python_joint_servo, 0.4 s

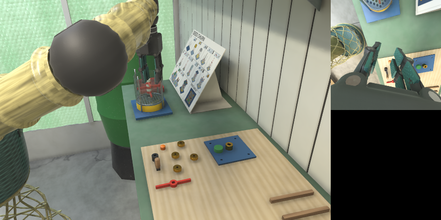R joints 121 34 78 105 -64 -89 14, 671 -50 223, 1 1 -100, 81 -59 0, 35. Torso joints 526. Base. Camera 445 -900 555, 26 84 -47, 94 -33 -6
arm.servo_j([2.113, 0.597, 1.367, 1.831, -1.117, -1.560, 0.242])
arm.gripper.move(0.035)
torso.move(0.526)
base.move(0.000, 0.000, 0.000)

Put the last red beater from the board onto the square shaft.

arm.servo_j([2.128, 0.780, 1.281, 1.948, -1.165, -1.534, 0.461])
